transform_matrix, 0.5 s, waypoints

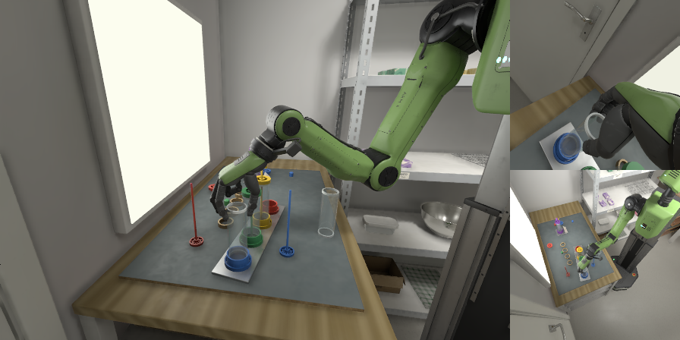R 551 -189 156, 1 0 -100, 99 -12 1, 38, tips 14 20 124, 24 72 125, 6 73 125, -11 43 55. Base. Camera 632 269 412, -25 -92 -32, -97 26 0
matrix: 0.119 0.993 0.008 0.551 0.993 -0.119 -0.001 -0.189 0.000 0.008 -1.000 0.156; gripper: 0.038; thumb: 0.014 0.020 0.124; index: 0.024 0.072 0.125; middle: 0.006 0.073 0.125; ring: -0.011 0.043 0.055
base: 0.000 0.000 0.000

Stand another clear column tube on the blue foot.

matrix: 0.119 0.993 0.002 0.550 0.993 -0.119 0.000 -0.189 0.000 0.002 -1.000 0.135; gripper: 0.023; thumb: 0.019 0.056 0.112; index: 0.022 0.053 0.120; middle: 0.006 0.055 0.119
base: 0.000 0.000 0.001
